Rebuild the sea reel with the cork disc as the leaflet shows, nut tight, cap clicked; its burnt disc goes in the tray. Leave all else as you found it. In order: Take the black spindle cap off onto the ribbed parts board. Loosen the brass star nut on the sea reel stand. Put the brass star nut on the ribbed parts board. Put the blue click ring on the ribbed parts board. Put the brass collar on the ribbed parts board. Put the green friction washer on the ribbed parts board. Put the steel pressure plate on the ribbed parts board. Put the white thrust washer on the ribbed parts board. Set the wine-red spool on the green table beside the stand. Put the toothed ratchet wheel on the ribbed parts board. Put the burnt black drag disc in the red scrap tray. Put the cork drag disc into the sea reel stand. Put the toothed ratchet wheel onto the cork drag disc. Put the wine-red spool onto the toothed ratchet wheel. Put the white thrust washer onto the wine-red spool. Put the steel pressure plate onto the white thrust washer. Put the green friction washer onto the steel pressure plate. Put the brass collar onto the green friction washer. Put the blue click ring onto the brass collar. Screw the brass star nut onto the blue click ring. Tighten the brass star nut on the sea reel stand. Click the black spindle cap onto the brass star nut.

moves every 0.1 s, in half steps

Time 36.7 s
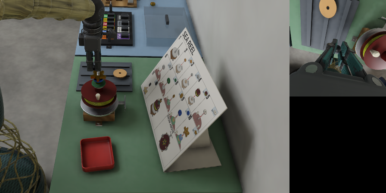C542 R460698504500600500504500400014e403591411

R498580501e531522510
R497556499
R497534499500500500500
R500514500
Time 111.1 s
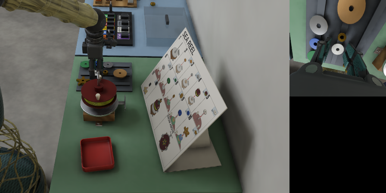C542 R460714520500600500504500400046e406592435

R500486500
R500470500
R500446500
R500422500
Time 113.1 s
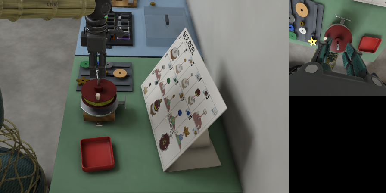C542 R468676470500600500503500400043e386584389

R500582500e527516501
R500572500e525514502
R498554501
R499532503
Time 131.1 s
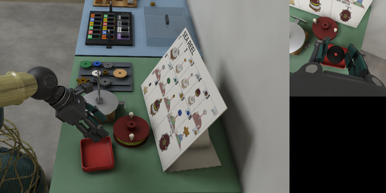C542 R473693420560579511517500401055e357610333

R499586498500496500500e529524492
R498560501e524518494
R498538501
R501516502
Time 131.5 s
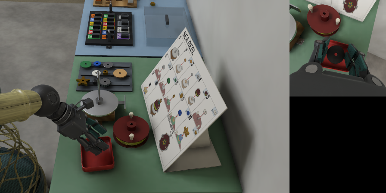C542 R473705419560579511519500402055e362614332

R501504502
hold
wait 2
R499506494
R500516489
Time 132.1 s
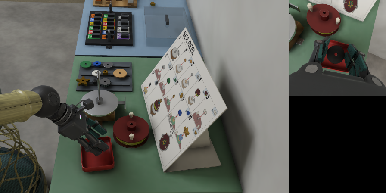C542 R473706419560579511519500402055e362615331

R500528491
R501536497
R500532500
R498522501500500500510
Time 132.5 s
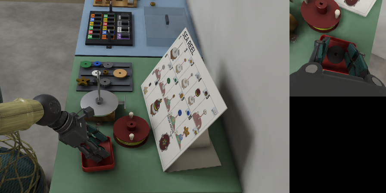C542 R473712418560579511519500402055e365617330

R498508501500500500509
hold
R501500502
R500498500
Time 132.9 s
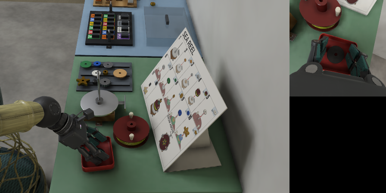C542 R473713418560579511519500402064e365618330

R500488500
R500470500e486494497
R501444502e474484500
R501420502e464474507
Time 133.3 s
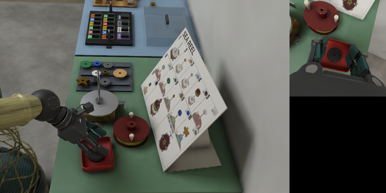C542 R473705418560579512519500402064e362616330

R501404506500502500500e462468512
R501398513e467466514
R503398523500502500500e479464522
R505400537500504500500e490460533
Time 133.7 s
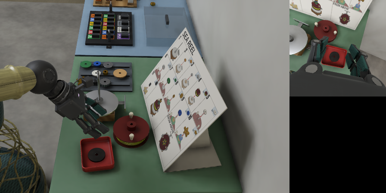C542 R474683421561579511517501401064e355609334

R507412556e505456546
R509422570498502501500e518450556
R512440582499504498500e529448566
R513456595e535448574
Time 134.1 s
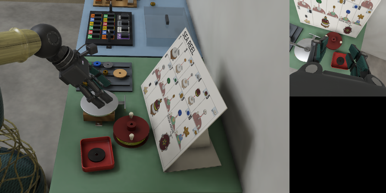C542 R476667437561579509514500401064e358598346

R512472602500502500500e542452582
R513484604500502500500e546456585
R514492605500502500500e548460588
R514498605500502500500e546466589
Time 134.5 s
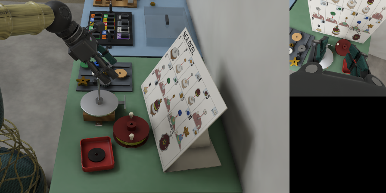C542 R479663460561579507512499401064e368588364

R512500606502502499500e545470592
R514500605502502499500e540474592
R512500606e541478593
R514502605500502500500e539484594
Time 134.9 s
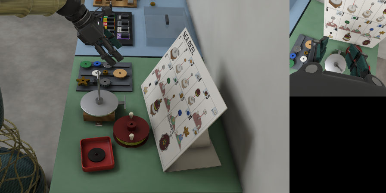C542 R481664484561579506511500401064e378582385

R513508604e537488595
R512520602501502497503e537494595
R510534598501504497500e538498597
R510548592e538504597
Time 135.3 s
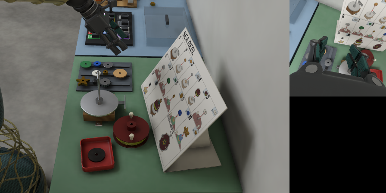C542 R484669506561579504508500400067e386580407

R511564580500502500500e538508591
R509578566e534512583
R506590548502502499500e533516575
R502596534e529518566
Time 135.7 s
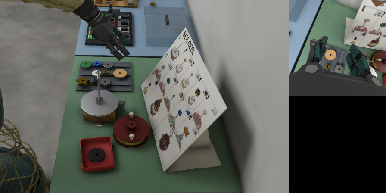C542 R486687519561579504506500400067e394583426

R501596517500502500500e528518558
R501586506e523518547
R499562503e516514532
R498538501e510508518
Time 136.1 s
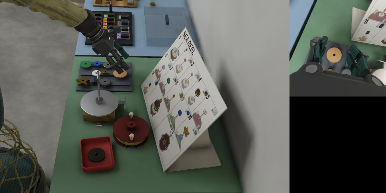C542 R486704521561579503505500400067e400587437

R499516498e503504507
Re501502502
hold
hold
R498506501
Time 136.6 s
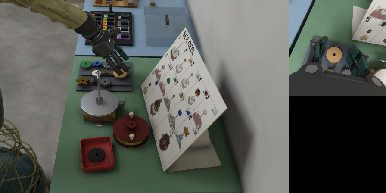C542 R486705521561579503505500400067e400587438

R499514503
R499522503
R499528503
R498522501e508506509
